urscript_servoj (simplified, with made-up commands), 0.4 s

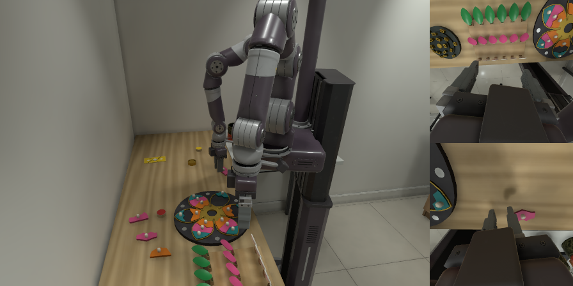R joints -7 23 79 87 -6 -9 -12, 257 -160 867, -1 1 -100, 43 -90 -2, 26. L joints 70 -11 46 121 0 25 -70, 142 408 1097, 0 0 -100, 0 -100 0, 94. Torso joints 861. Base. Camera 161 970 1574, 9 -89 -45, -99 -10 0
right: servoj([-0.1224, 0.3980, 1.3861, 1.5204, -0.1049, -0.1583, -0.2180])
right: rq_move(185)
left: servoj([1.2177, -0.1933, 0.7946, 2.1056, 0.0024, 0.4374, -1.2200])
left: rq_move(0)
set_torso([0.861])
set_base([0.000, 0.000, 0.0000])

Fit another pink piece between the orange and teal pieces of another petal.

right: servoj([0.1809, 0.3873, 1.3986, 1.5245, -0.0261, -0.1598, -0.4715])
left: servoj([1.2163, -0.1940, 0.7947, 2.1063, -0.0009, 0.4360, -1.2155])
set_base([0.000, 0.000, -0.0005])
